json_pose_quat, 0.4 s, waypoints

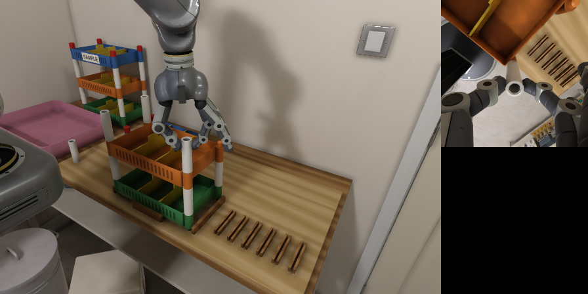R 391 -204 1104, 4 -3 -100, 64 -76 5, 19, tips 0 -23 175, 30 97 176, 0 19 177, -30 95 176. Camera -60 -571 1422, 74 45 -50, 53 -85 3
{"arm": {"position": [0.391, -0.204, 1.104], "rotation": [0.021, 0.939, 0.342, 0.013], "gripper": 0.019, "thumb": [0.000, -0.023, 0.175], "index": [0.030, 0.097, 0.176], "middle": [0.000, 0.019, 0.177], "ring": [-0.030, 0.095, 0.176]}}

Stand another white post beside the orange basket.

{"arm": {"gripper": 0.025, "thumb": [0.000, -0.026, 0.176], "middle": [0.000, 0.023, 0.178]}}
